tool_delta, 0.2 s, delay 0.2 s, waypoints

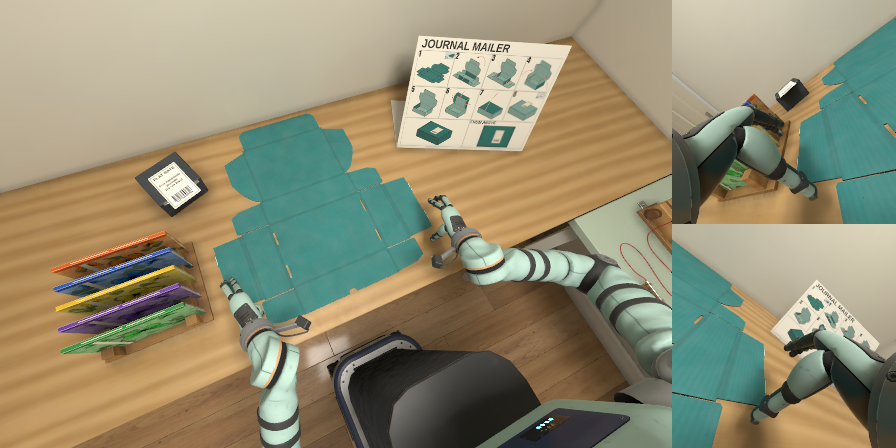R 313 695 298, -13 93 33, -3 -34 94, 81, tips 13 -10 103, 18 89 104, 3 90 105. L -141 695 93, -17 93 32, 69 34 -64, 81, tips 13 10 103, 18 -89 104, 3 -90 105. Base. Camera 774, 8 93 37, 100 -9 0

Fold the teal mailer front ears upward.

R500496529496500504500t500500500i500500500m500500500 L491501527505500496500t500500500 B500499500
